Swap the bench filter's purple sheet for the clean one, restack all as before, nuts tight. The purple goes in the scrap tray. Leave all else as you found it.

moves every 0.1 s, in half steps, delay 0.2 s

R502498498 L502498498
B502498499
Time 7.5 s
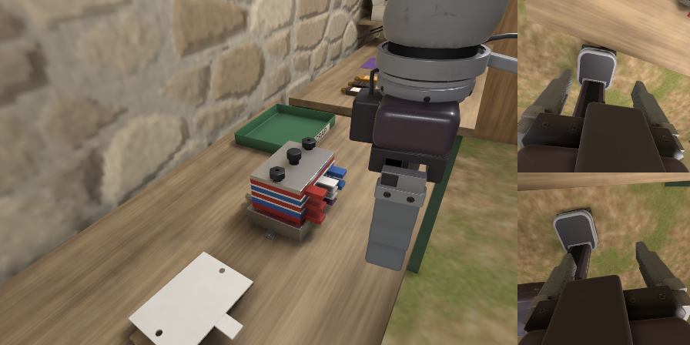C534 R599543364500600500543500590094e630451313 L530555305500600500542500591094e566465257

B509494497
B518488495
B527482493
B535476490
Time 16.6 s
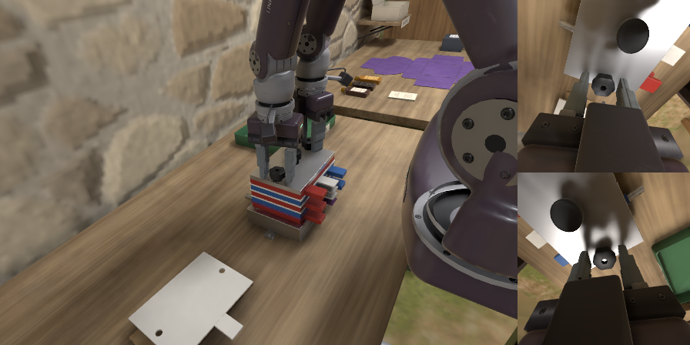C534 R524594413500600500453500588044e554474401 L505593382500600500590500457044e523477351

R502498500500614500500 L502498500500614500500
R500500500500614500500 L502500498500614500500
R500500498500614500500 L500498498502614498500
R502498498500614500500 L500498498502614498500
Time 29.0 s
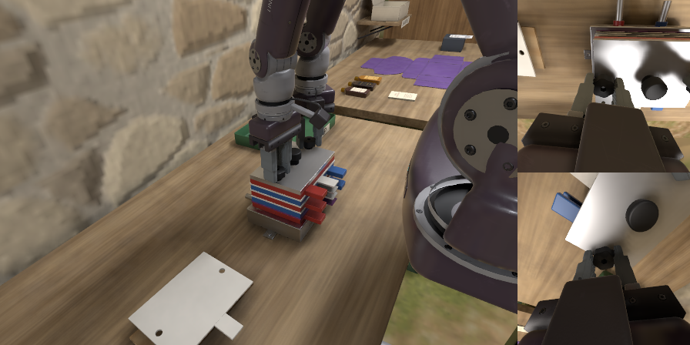C534 R524593413500600500405500470032e555474400 L505592383500600501559499580031e524477350

hold
L502498496498496500500
hold
hold
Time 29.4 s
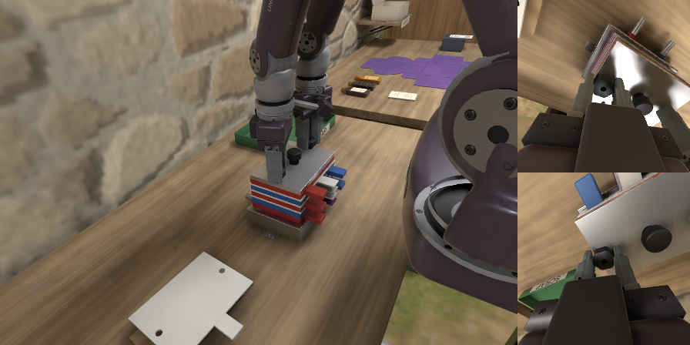C534 R524593413500600500424500434032e555474400 L505592383500600501523499597031e524477350

R504498498500546500513 L502498496498546500513
R504498498500592500500 L502498496498594500500
R502498498500612500500 L502498496498614500500
R500498498500614500500 L502498498500614500500
R500498498500614500500 L500498500500614500500
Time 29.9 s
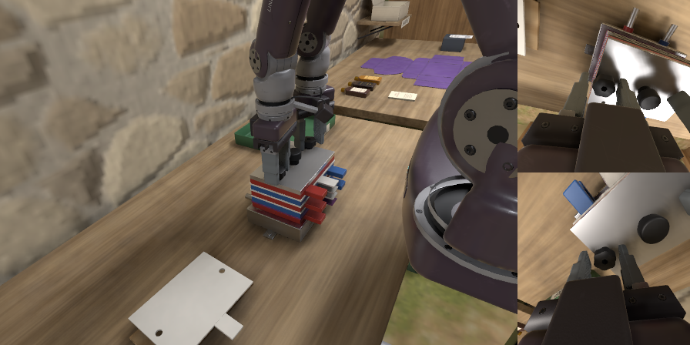C534 R524593413500600500408500462045e555474400 L505592382500600500552500585044e524477350

R502498500500616498500 L500498500500616500500
R502498500500614498500 L502498500500614500500
R502500498502614500500 L502498498500614500500
R502500498502614500500 L502498498500614500500
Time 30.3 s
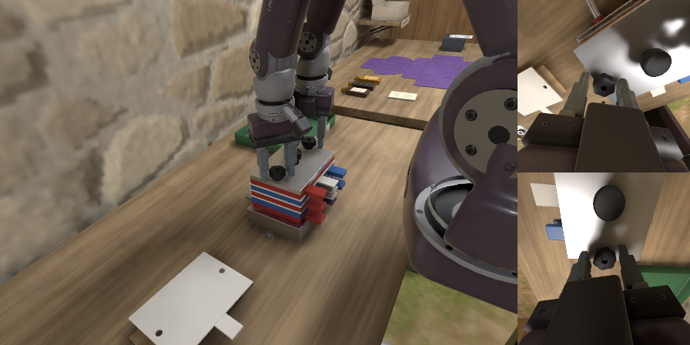C534 R524593413500600500410500543045e555474400 L505592382500600500598500518044e524477350

R502498498500614500500 L502498498500614500500
R500498498500614500500 L502500498500614500500
R500498498502614500500 L500500498500614500500
R502498498502612500500 L500498498500612498500
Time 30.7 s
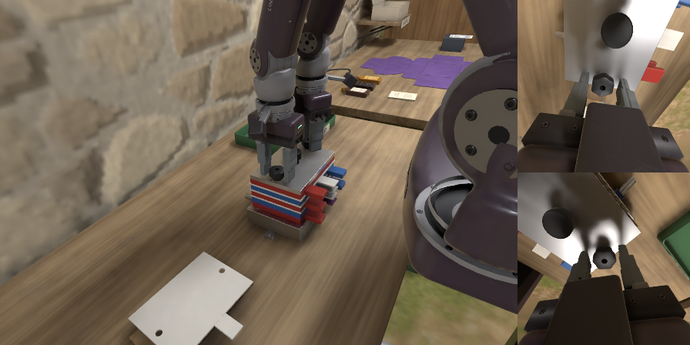C534 R524593413500600500471500596045e555474400 L505592382500600500579500439044e524477350

R502498498500614500500 L502498500500614498500
R502498500500614500500 L502498500502614500500
R502498500500600500460 L502498498502598500460
R502498498500522500460 L502498498500522500460
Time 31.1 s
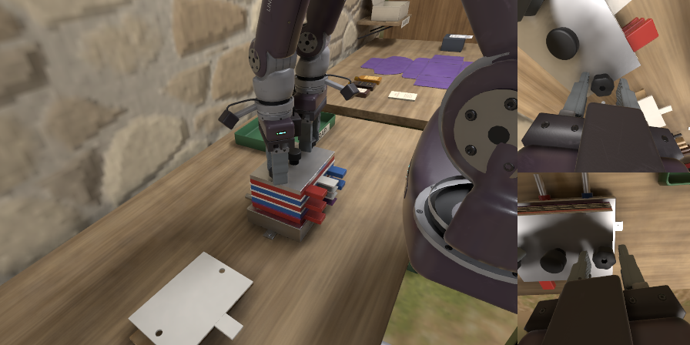C534 R524593413500600500552500586045e555474400 L505592382500600499508499400044e524477350

R502498498500436500468 L502498498500438500467
R502498498500394500500 L502498496500394500500
R502498498498386500500 L502498496498384500500
R502498498498386500500 L502498496498384500500
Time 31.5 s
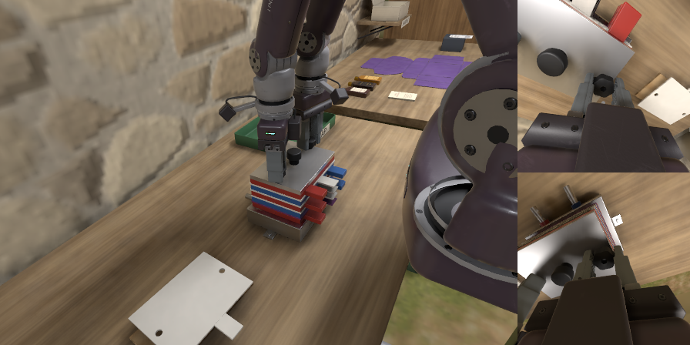C534 R524593413500600500567500574032e555474400 L505592383500600500488500401031e524477350

R502498498498386500500 L502498496498384500500
R502498498498386500500 L502498496498386500500
R502498498498386500500 L502498496498386500500
R502498498498386500500 L502498496498386500500
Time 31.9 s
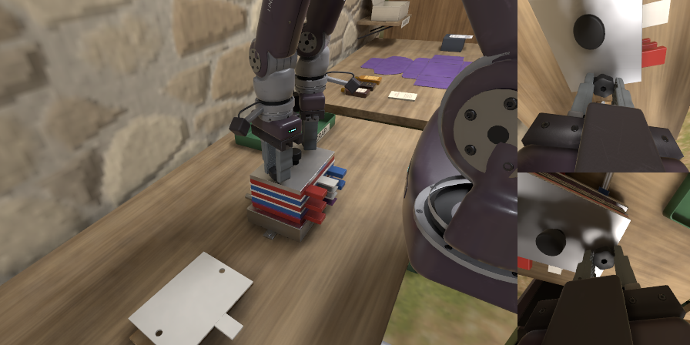C534 R524593413500600500490500599032e555474400 L505592383500600501566500425031e524477350

R502498498498386500500 L502498496498384500500
R502498498498386500500 L502498496498384500500
R502498498500386500500 L502498496498384500500
R502498498500386500500 L502498496498386500500
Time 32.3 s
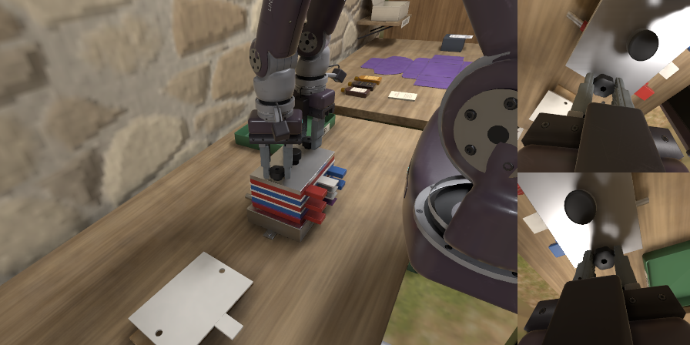C534 R524593413499600500419499559032e555474400 L505592383500600501600500498031e524477350

R502498498500386500500 L502498496498386500500
R502498498500386500500 L502498496498386500500
R502498498500400500512 L502498496498400500513
R502498498500478500500 L502498496498478500500
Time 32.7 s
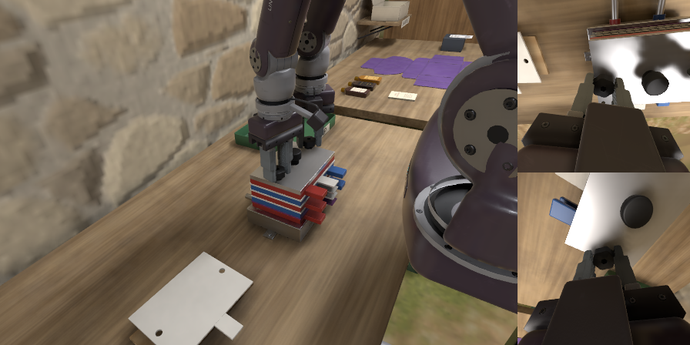C534 R524593413500600500402500480032e555474400 L505592383500600501568500573031e524477350

R502498498500562500500 L502498496500562498500
R502498498500606500500 L502498496500606498500
R502498498500614500500 L502498496498616500500
R502498498502614498500 L502498496500618500500
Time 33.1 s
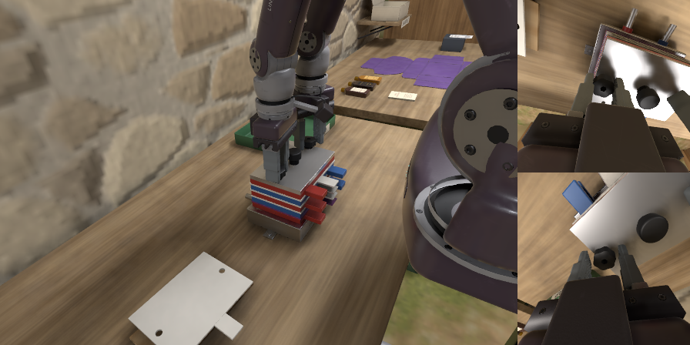C534 R524593413500600500408500462044e555474400 L505592383500600501552500586031e524477350

R500498498502614498500 L502498498500616500500
R500498498500614500500 L500498498500614500500
R500498500500614500500 L502498500500614498500
R502498500502614500500 L502498500500614498500
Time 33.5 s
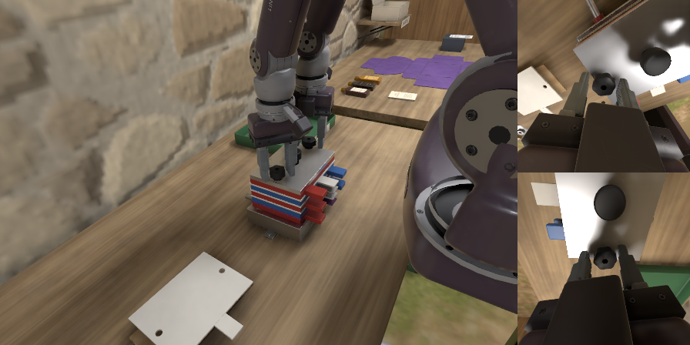C534 R524593413500600500410500543044e555474400 L505592382500600500598500518044e524477350

R502498498502614500500 L502500500500614500500
R502498498502614500500 L500500498502614500500
R502500498500614500500 L502498498502614500500
R502500498500614500500 L502498498500614500500
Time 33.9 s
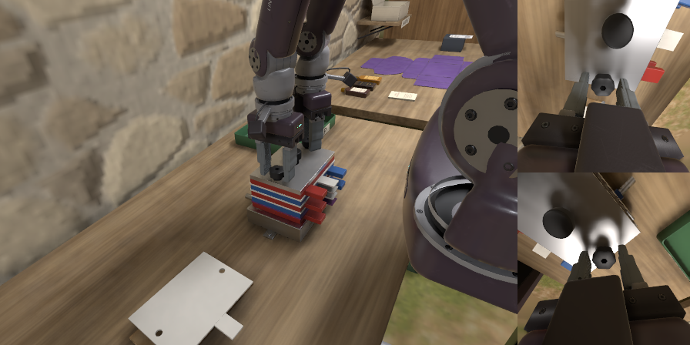C534 R524593413500600500471500596044e555474400 L505592382500600500579500439044e524477350

R502498498500614500500 L502498498500616500500
R500498500502614500500 L500498500500614500500
R500498500502598500460 L500498498502598500460
R502498498500522500460 L502498498500520500460
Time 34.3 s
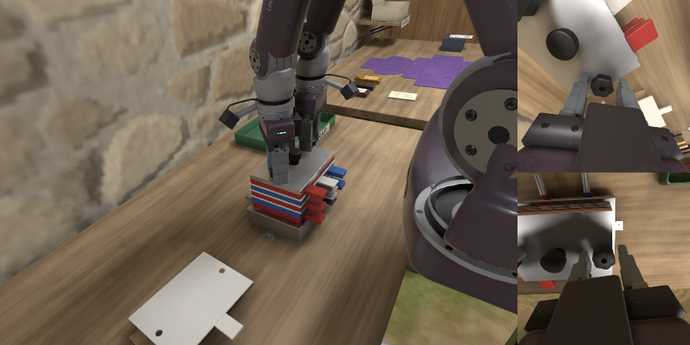C534 R524593413500600500552500585044e555474400 L505592382500600500507500400044e524477350

R502498498498438500468 L502498496500438500468
R502498498498394500500 L502498496500394500500
R502498498500384500500 L502498496500384500500
R502498498498384502500 L502498496500382500500
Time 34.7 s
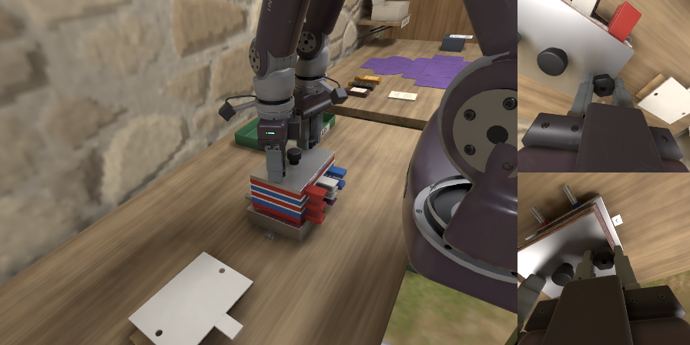C534 R524593413500600500567500574032e555474400 L505592383500600500488500401032e524477350

R502498498498386500500 L502498496498384500500
R502498498498386500500 L502498496498384500500
R504498498498386500500 L502498496498386500500
R502498498498386500500 L502498496498386500500
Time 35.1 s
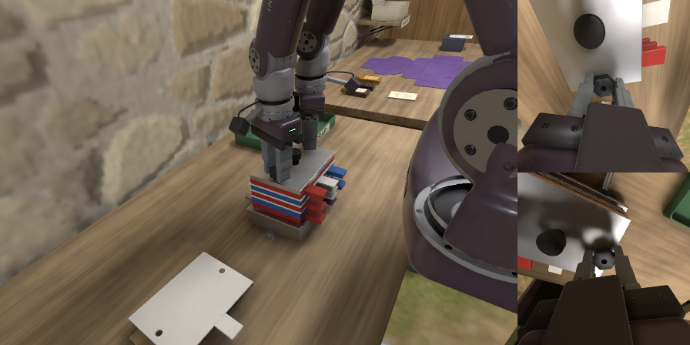C534 R524593413500600500490500599032e555474400 L505592383500600500566500425032e524477349

R502498498498386500500 L502498496498384500500
R502498498498386500500 L502498496498384500500
R502498498498386500500 L502498496498386500500
R502498498500386500500 L502498496498384500500
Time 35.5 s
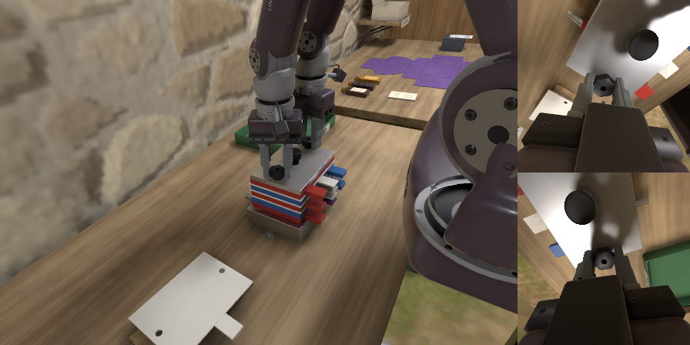C534 R524593413500600500419500559032e555474400 L505592383500600501600500499032e524477349

R502498498500386500500 L502498496498384500500
R502498498500384500500 L502498496498384500500
R502498498500400500512 L502498496500400500513
R502498498500478500500 L502498496500478500500
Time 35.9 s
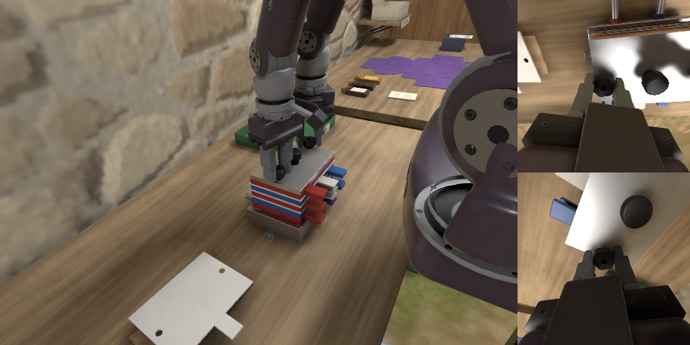C534 R524593413500600500402500480032e556474400 L505592383500600500568500574032e524477349

R502498498500562500500 L502498496498562500500
R502498498500606500500 L500498498500606500500
R502498500500614500500 L500498500500614500500
R500498500502616500500 L502498500500614500500
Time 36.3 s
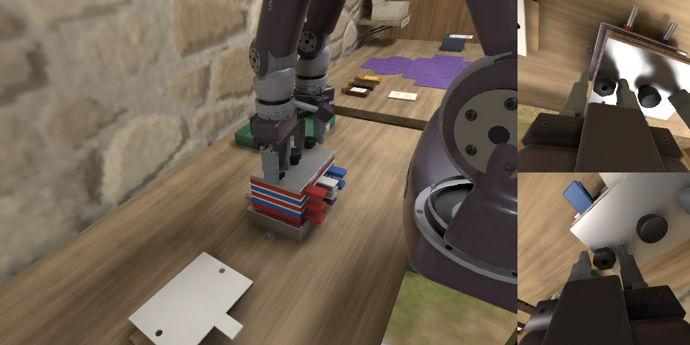C534 R524593413500600500408500462044e556474400 L505592382500600500553500585045e524477349

R500498500502616498500 L502498498500614500500
R502498498500614500500 L502498498500614500500
R502498498500614500500 L502498498500614500500
R502498498500614500500 L502500498500614500500
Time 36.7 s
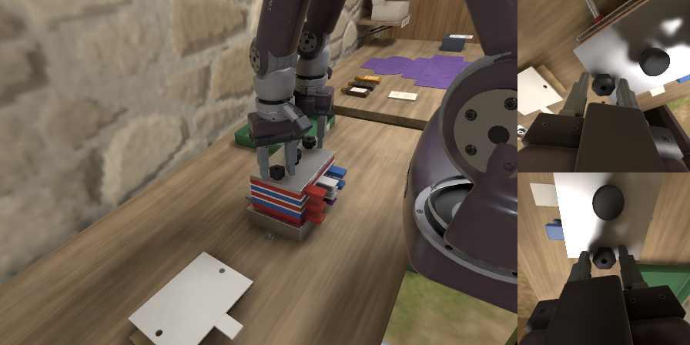C534 R524592413500600500410500543044e555474400 L505592382500600500598500518045e524477349

R500498498502614500500 L502500498500614500500
R502498498502614500500 L500498500500614498500
R502498498500614500500 L500498500502614498500
R502500500500614500500 L502498498502614500500
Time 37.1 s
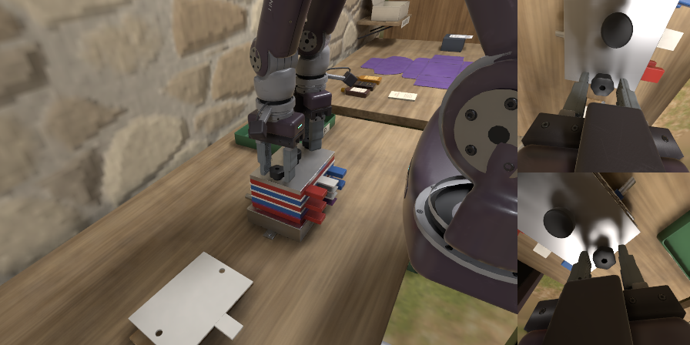C534 R524592413500600500472500596044e556474400 L505592382500600500579500439045e524477349

R500500500500614500500 L502498498500614500500
R502498498500614500500 L502498498500614500500
R502498498500606500500 L502498498502606500500
R502498498500566500500 L502498498502568500500
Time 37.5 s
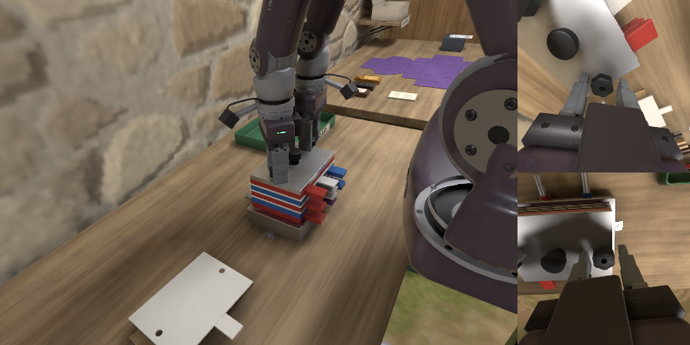C534 R524593413500600500552500585044e556474400 L505592382500600500508500400045e524477349

R502498498500524500500
R502498498500504500500
hold
R500498500500492500460 L500500500500492500460
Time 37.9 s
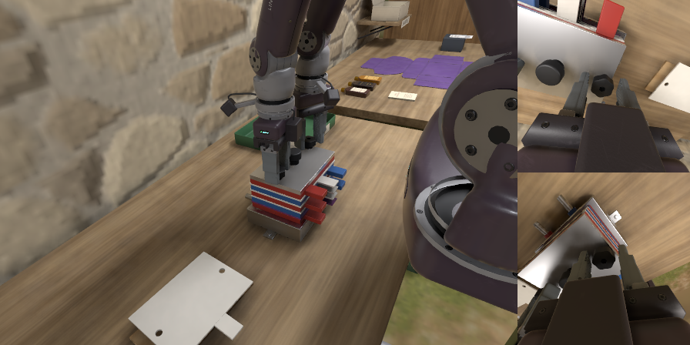C534 R524592413500600500587500549044e556474400 L505592382500600500458500409045e524477349

R500498500500454500460 L500498498500454500460
R502498498500412500460 L502498498500412500464
R502498496500390500500 L502498496498390500500
R502498496500386500500 L502498496498386500500
